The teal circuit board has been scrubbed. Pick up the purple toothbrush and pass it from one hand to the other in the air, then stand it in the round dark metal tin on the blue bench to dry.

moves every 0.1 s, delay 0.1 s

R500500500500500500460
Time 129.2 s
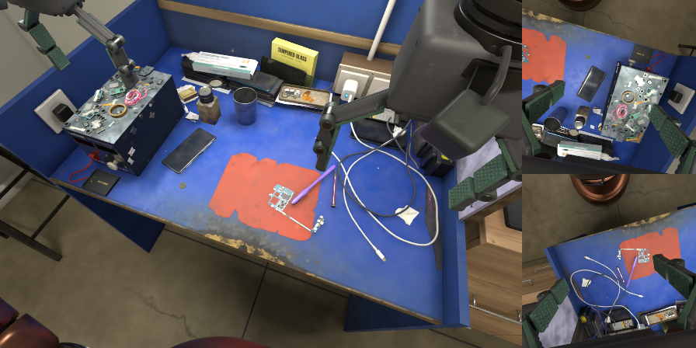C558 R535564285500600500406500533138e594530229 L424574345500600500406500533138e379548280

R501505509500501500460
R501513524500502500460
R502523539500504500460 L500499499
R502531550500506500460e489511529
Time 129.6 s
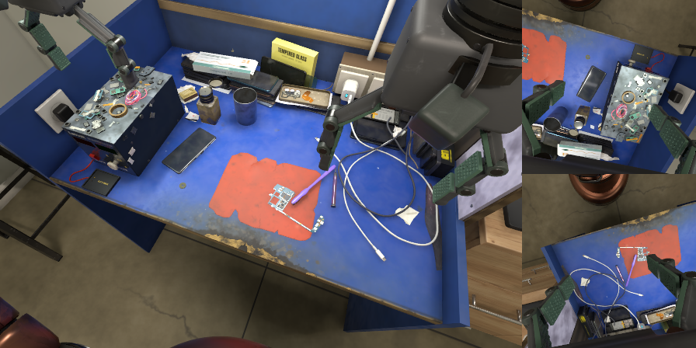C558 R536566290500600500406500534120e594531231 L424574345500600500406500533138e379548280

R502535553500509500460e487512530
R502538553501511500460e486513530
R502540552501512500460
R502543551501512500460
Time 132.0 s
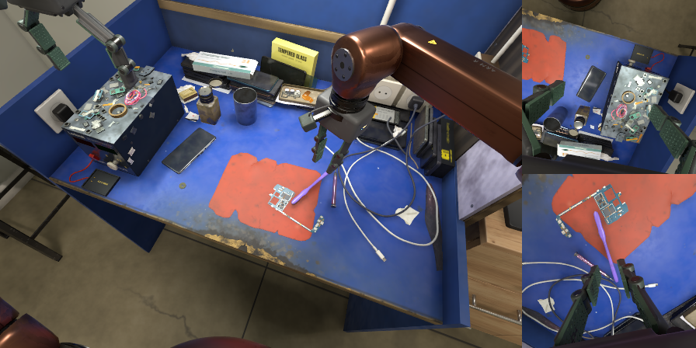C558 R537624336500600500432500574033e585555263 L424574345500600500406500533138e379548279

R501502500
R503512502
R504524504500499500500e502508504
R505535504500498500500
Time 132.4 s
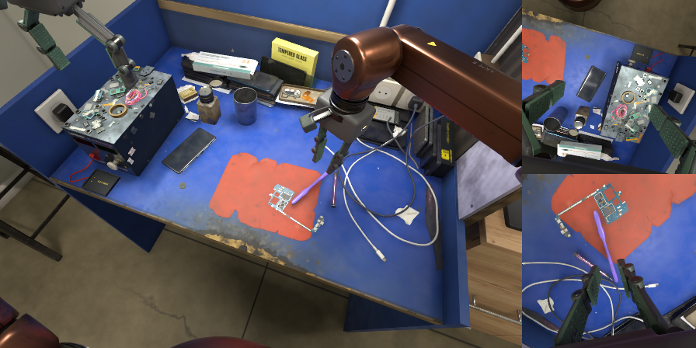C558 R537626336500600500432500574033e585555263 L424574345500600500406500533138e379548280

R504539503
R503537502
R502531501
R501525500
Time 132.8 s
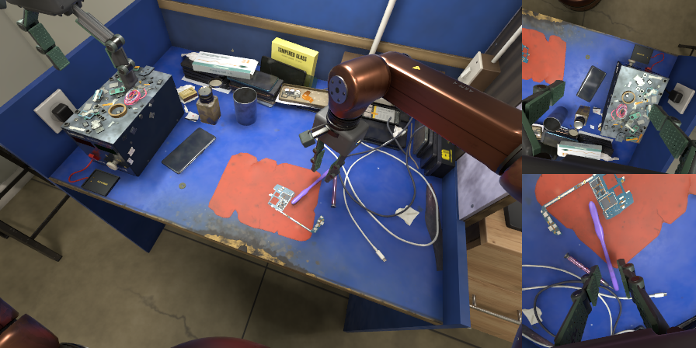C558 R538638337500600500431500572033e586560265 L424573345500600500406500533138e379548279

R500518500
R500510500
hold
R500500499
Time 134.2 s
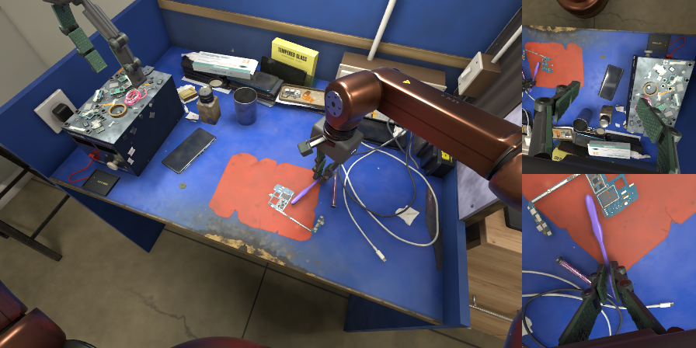C558 R538645337500600500430500572008e587563267 L434571347514599497416513553096e382549284

R494460500502507507500 L517497502501517488500
R492457501503511512500 L516497502502516488500
R490461501503513516500 L516498501502516488500
R489465501502514518500 L516498501502516487500
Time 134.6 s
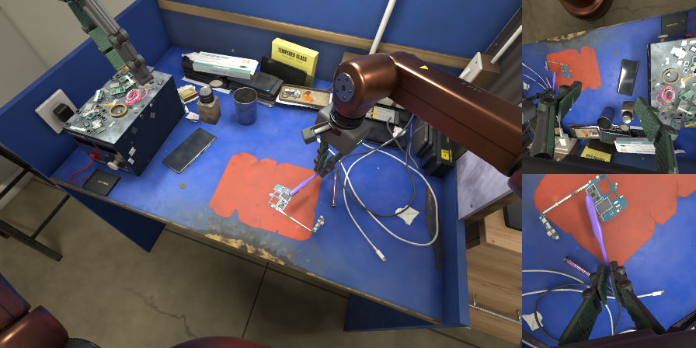C558 R537634338494600502435494576008e589559264 L439571348526596493431523568095e382551286

R486469501502514519500 L516498501503516487500
R485471501501515519500 L515498501504516487500
R483473502500514519500 L515499501504515487500
R482474501499514519500 L515499501505515487500
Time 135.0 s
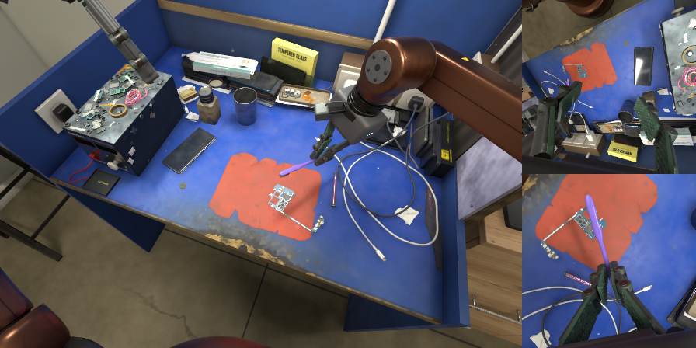C558 R533622338473596507452480585008e596559259 L445570349538592490449530581095e382553287

R481476502499514519500 L514499500505515487500
R480477502498514519500e516506491 L514499500506515487500
R478478501498513520500e514507493 L514499499506515487500
R477479502497512520500e514509494 L514500500506514487500
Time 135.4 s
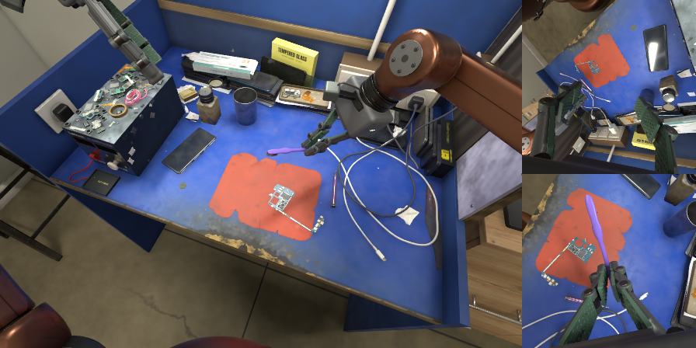C558 R526614339455588512472473592008e601561256 L450570349550586488469531590095e380555288

R476481502497512520500e513510495 L513501500506514486500
R475482502496511520500 L513501500507513486500
R474484502495511520500 L512501499508513486500
R473485502495510521500 L512501499508513486500
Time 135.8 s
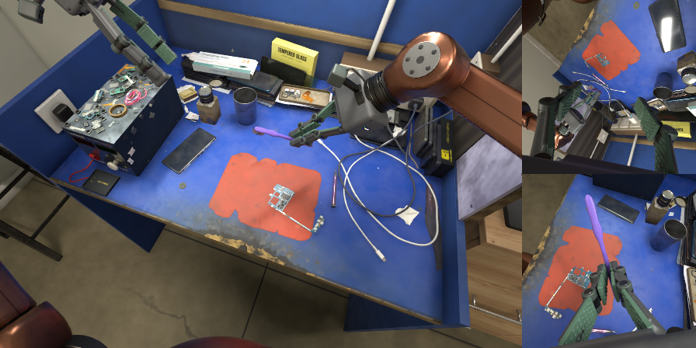C558 R518607340438577516491473596008e605564255 L454570349560578484490527596095e379558288

R472487502494510521500 L513502499509513486500
R472487502494510521500 L512502499509512486500
R472489502493509521500 L512502499509511486500
R471490502493508521500 L512502498509511486500
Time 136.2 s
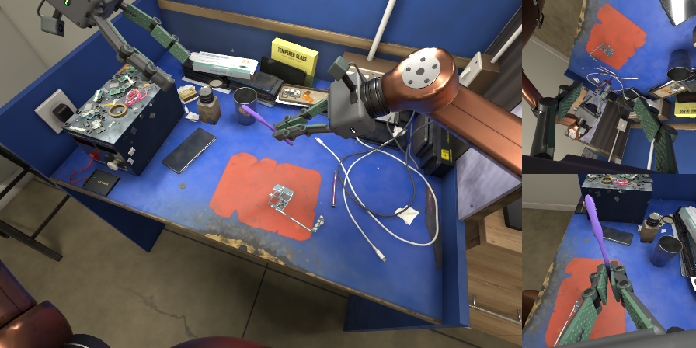C558 R509603340424561519509480598008e609570255 L458571349570570482508517598095e376561288

R471492503492507521500 L513504498509510486500
R470494503492507520500e503527508 L514505498509509487500e494506497
R468494503494505517500e498521510 L516507497506506491500
R468496502496504513500e494517512 L518509496
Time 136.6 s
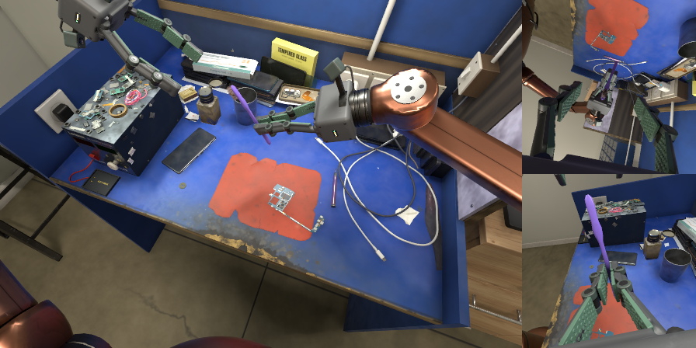C558 R499600341413544522521493598008e610579258 L463572349578560480522504598095e374565288

R477497501498502508500 L514507496
hold
R497499500 L502501499
hold
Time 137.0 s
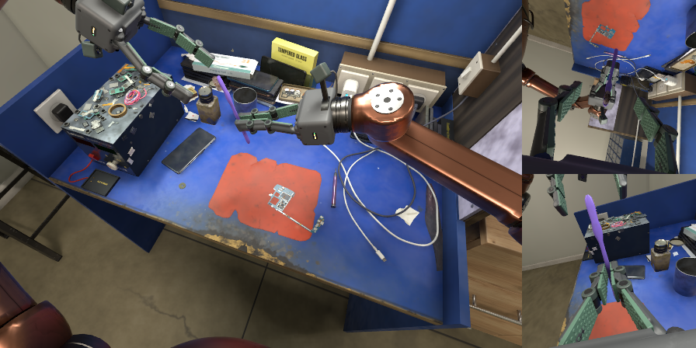C558 R490599342409534523525500597008e609583260 L468575348579557479525501597095e374564287

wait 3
L500499499
L500499499
hold
hold
L510507496500500499460
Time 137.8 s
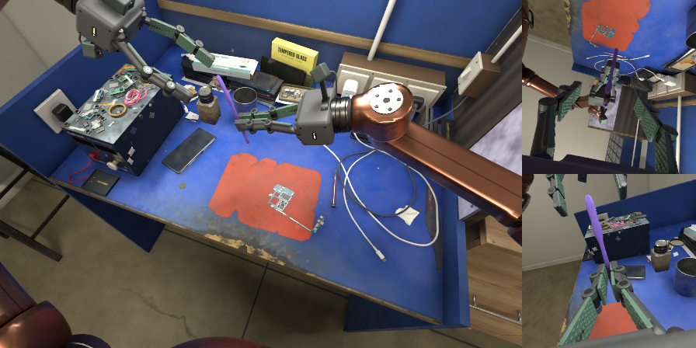C558 R490599342409534523525500597008e609583261 L468575348579557480525501597095e374565288

L520515494500500499460
L528521492500500500460
L528520492500500500460
L524516493500500500460
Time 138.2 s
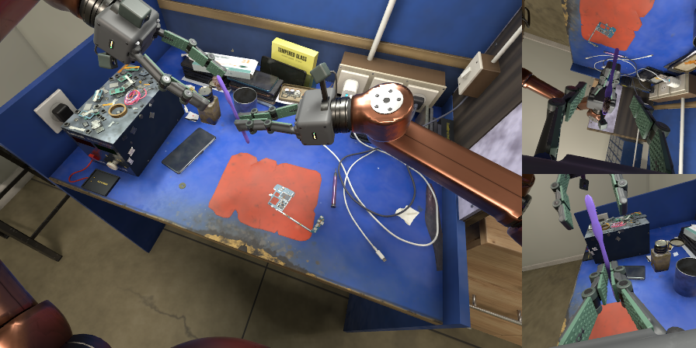C558 R490599342409534523525500597008e609583260 L474580346580557479525501597077e374565288

L518513494500500500460
L511508496500500500460
L505503498500500500460
L501500499500500500460
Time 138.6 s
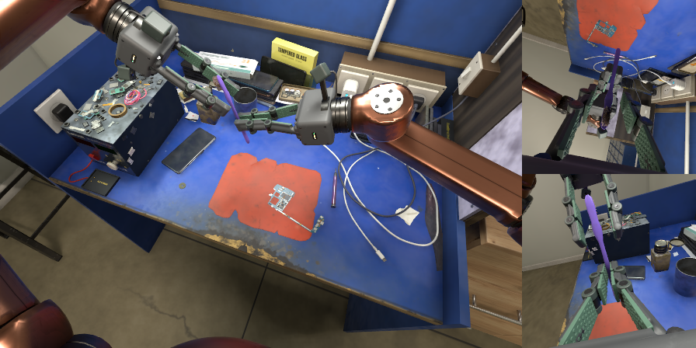C558 R490599342409534523525500597008e609583260 L480584344579557479525501597041e375566289

L500499500500500500464
hold
hold
hold
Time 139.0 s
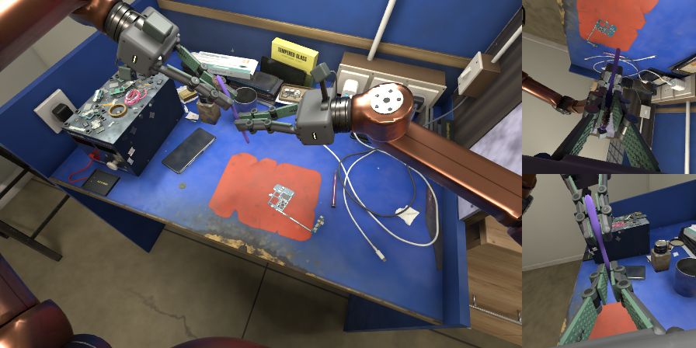C558 R490599342409534523525500597008e609583261 L480584344579557479525501597012e375566289

R500500499500500500524
hold
hold
hold
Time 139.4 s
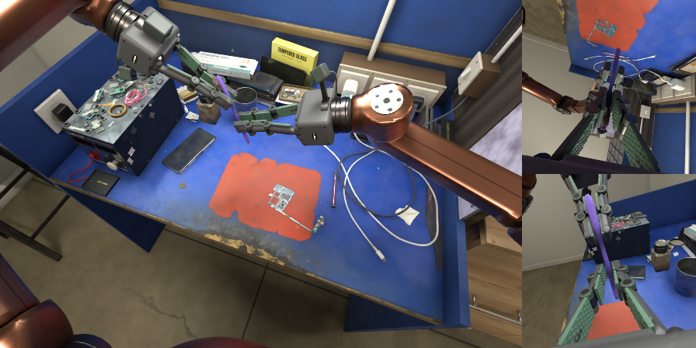C558 R490599342409534523525500597020e609583261 L480584344579557479525501597011e375566289

hold
hold
R502498499
R512493494
R524487487 L501499502
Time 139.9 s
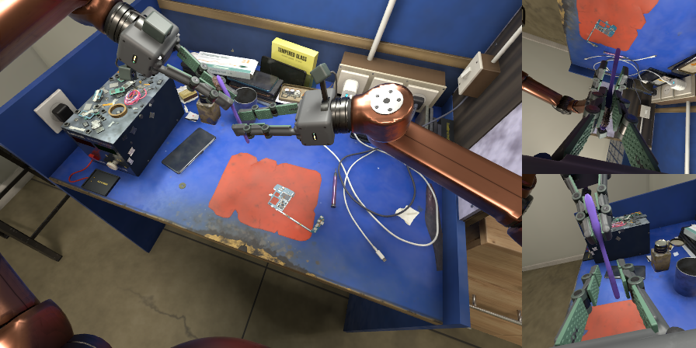C558 R490599342409534523525500597032e609583260 L480584344579557479525501597011e375566289

R530481474 L505499516500499501500e512494508
R528478464 L510498533500497503500e525490517
R518479461 L514498550500494506500
R508484467 L516498559501490510500
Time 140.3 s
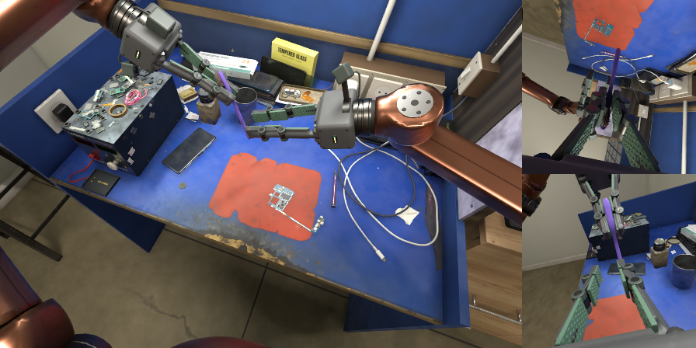C558 R499594335409534524525499597032e616581253 L481584349579558480524501597011e378565292

R502490478 L517499563501487513500
L517500563501485515500
R500498496 L516501560501484516500
L515502556501483517500
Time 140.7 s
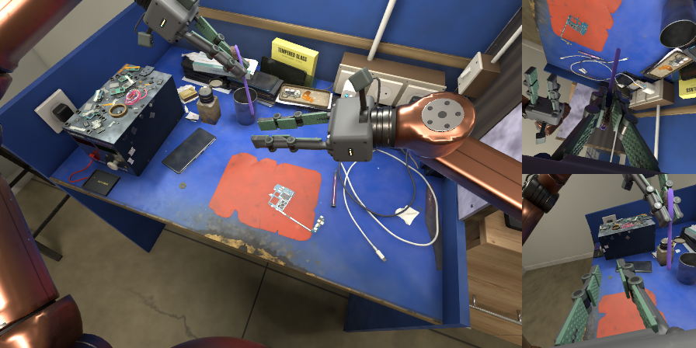C558 R501590326409534524525500597032e621578246 L486583369573568489512504599011e395560302

L513503550501483517500
L511503543502483517500
L508504534502483517500
L506505526502484516500
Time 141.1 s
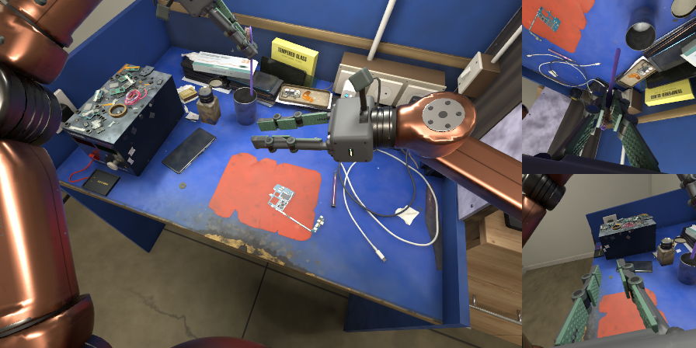C558 R501590326409534523525500597032e620578246 L491585387559580501493505600011e416557309

L504505518501486514500
L502506512501489512500
L501505506
L500502502500496504500
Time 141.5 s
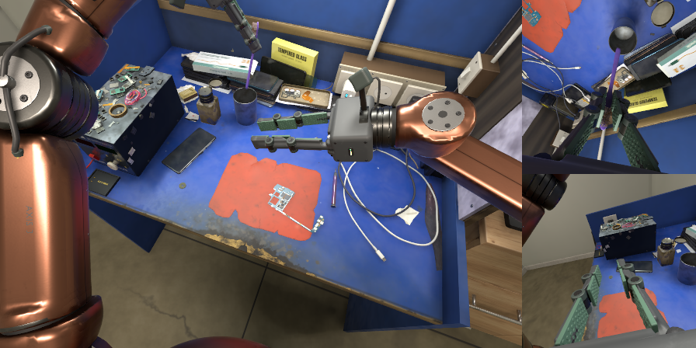C558 R501590326409534523525500597032e620578247 L492587395544589510476501597011e429555310

Le503497498
L500499499500499500500
hold
hold
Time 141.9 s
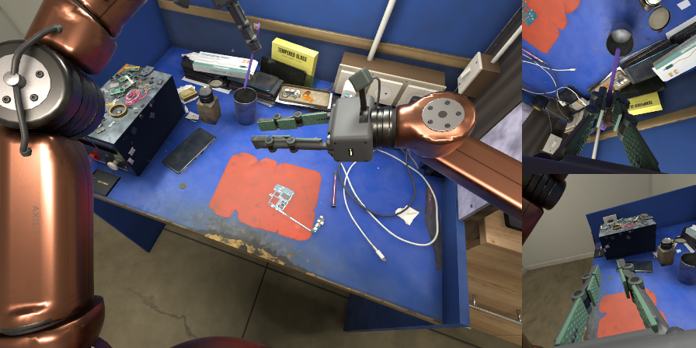C558 R501590326409534523525500597032e620578247 L492587395540591511472500596011e431554310

hold
L499513500499500503500
L499526501498500507500
L499541501497500510500
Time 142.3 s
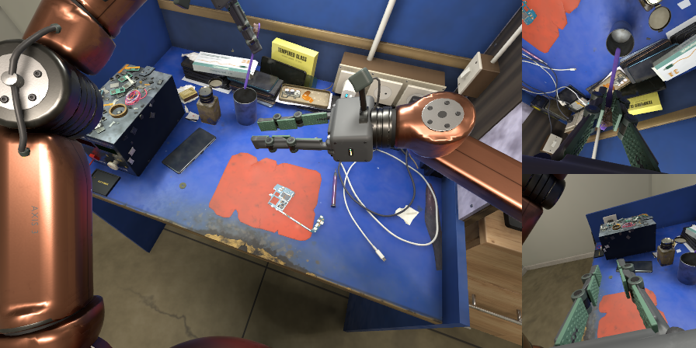C558 R501590327409534523525500597032e620578247 L492588395540591512472500596011e431554310

L500546501497499511500e511510507
L501547500497499510500e509510505
L501544500498499508500
L502540500498500506500
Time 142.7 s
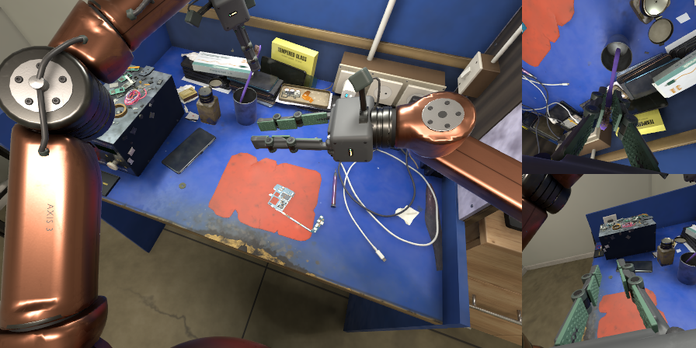C558 R501590326409534523525500597032e620578246 L492602396529595508472500596011e434558312

L501534501499500504500
L501527500
L501518500
L500511499
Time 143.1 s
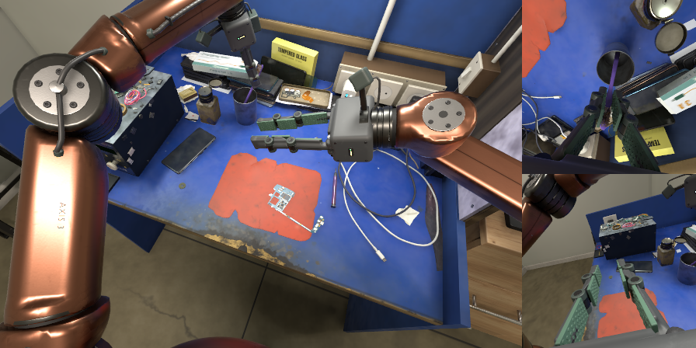C558 R501589326409534523525500597032e620578246 L493615396524597506472501596011e434561314

hold
hold
hold
L500499499500500500534
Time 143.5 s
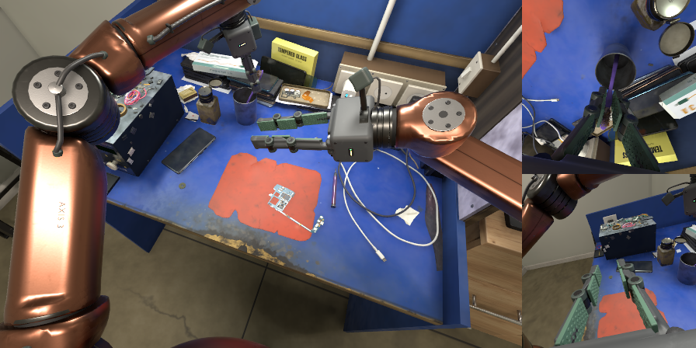C558 R501589326409534523525500597032e620578246 L493618396524597507472500596011e433562314

hold
hold
L500499500
hold
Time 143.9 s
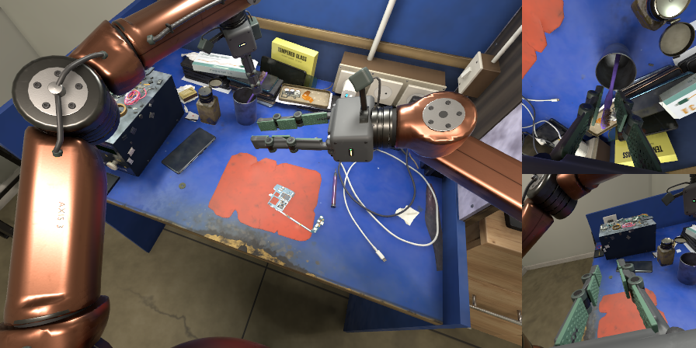C558 R501589326409534523525500597032e620578246 L493618396524597507472500596028e433562314

hold
hold
hold
L499497499
L496484498
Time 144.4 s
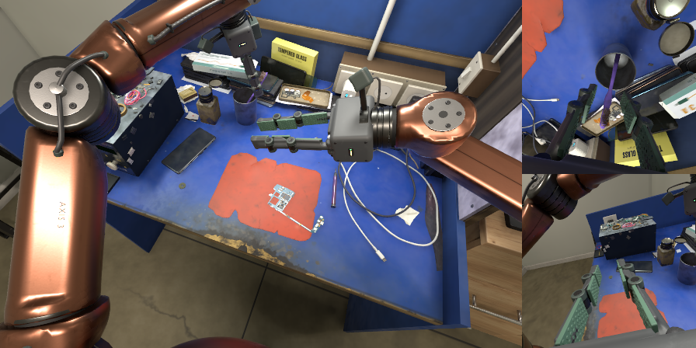C558 R501589326409534523525500597032e620578246 L493618396524597506472500596046e433562314

L491467495e500487494
L487451491e499480490
L483443486e496476486
L481442481e491475485
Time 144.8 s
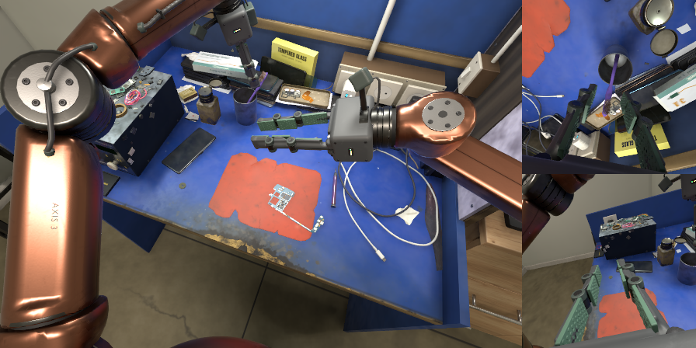C558 R501590326409534523525500597032e620578247 L490607394524597507472500596046e433559313

L480445478e486476484
L481453476e483478485
L484461478
L490477485
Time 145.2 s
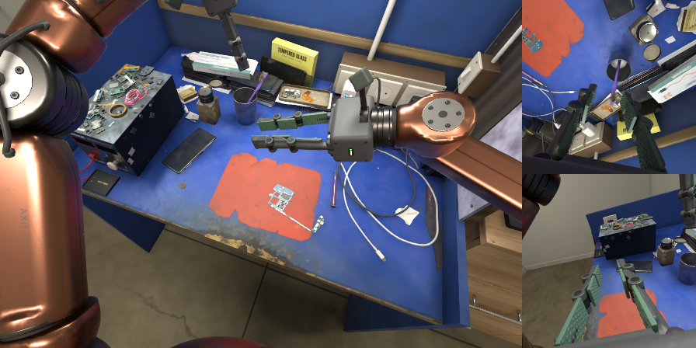C558 R501590326409534523525500597032e621578247 L484589387524597507471500596046e428551308

L496490493
hold
hold
hold
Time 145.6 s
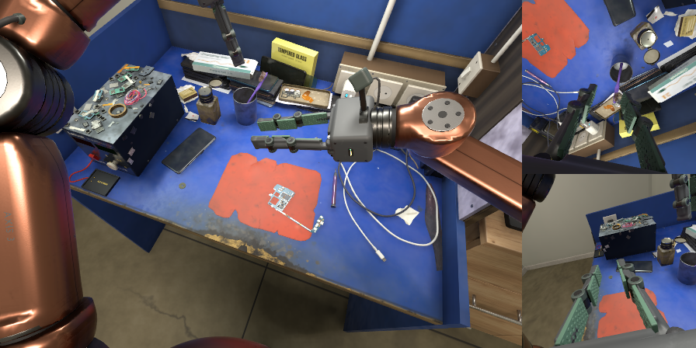C558 R501590326409534523525500597032e620578247 L482585384524597507472500596046e425548305

hold
hold
hold
hold
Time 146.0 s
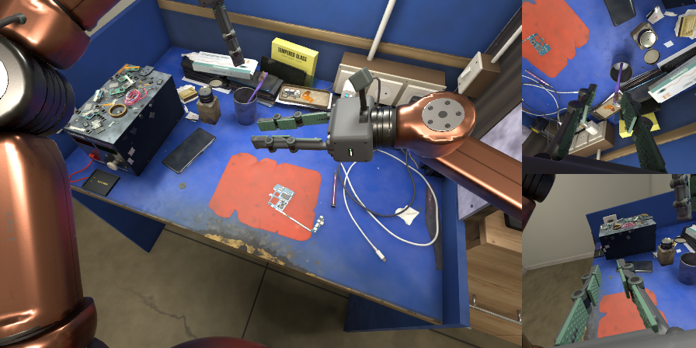C558 R501590326409534523525500597032e620578247 L482585384524597507472500596046e426548305

hold
hold
hold
hold
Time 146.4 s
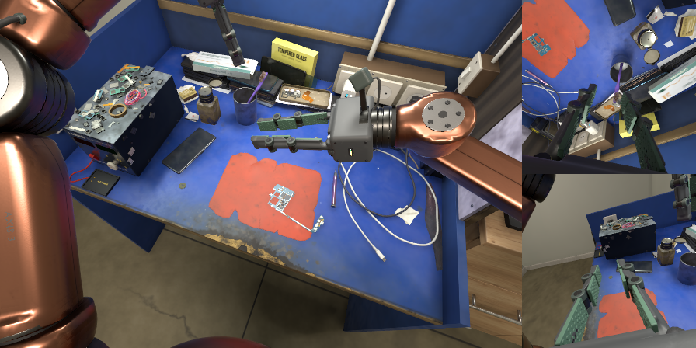C558 R501590326409534523525500597032e620578247 L482585384524597507472500596046e426548305

done
